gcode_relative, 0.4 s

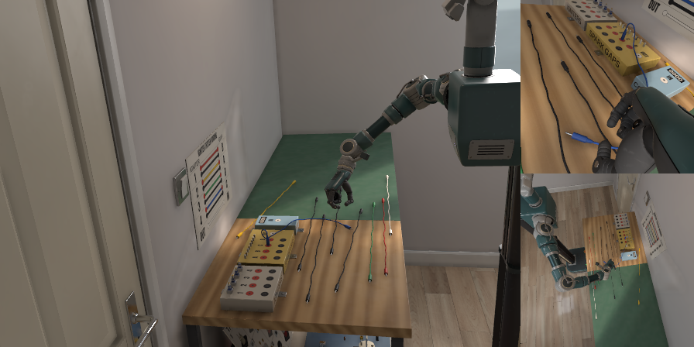R 426 -313 64, -22 27 -94, 78 63 0, 10, tips 18 30 106, 18 65 108, 6 44 74, -10 40 66, -21 39 59. Base. Camera 318 1413 851, 21 -91 -34, -98 -20 -8

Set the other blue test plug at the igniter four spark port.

G91 G1 X-7.6 Y14.3 Z-26.5 A0.1 B0.0 C2.2 S10.2
